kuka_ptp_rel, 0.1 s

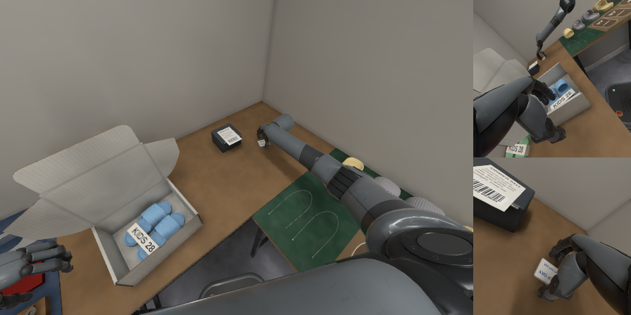R joints 39 35 -38 60 39 -43 20, 729 -291 842, 2 0 -100, 100 10 2, 64, tips 17 6 124, 27 87 125, 6 87 124, -16 87 121. L joints -62 45 54 144 109 -75 -57, 241 387 1021, 4 -6 -100, -59 81 -7, 60, tips 17 -9 123, 27 -85 125, 6 -85 124, -16 -85 121. Torso joints 726. Base. Head -12 50. Camera 126 -16 1476, 63 -13 -77, -21 -98 0

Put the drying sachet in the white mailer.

R: PTP_REL {A1 0.14, A2 -0.32, A3 -0.12, A4 -0.72, A5 0.04, A6 0.41, A7 -0.20}
R: GRIP(64.1)
L: PTP_REL {A1 0.03, A2 0.04, A3 -0.03, A4 -0.05, A5 -0.01, A6 0.00, A7 0.00}
L: GRIP(60.4)
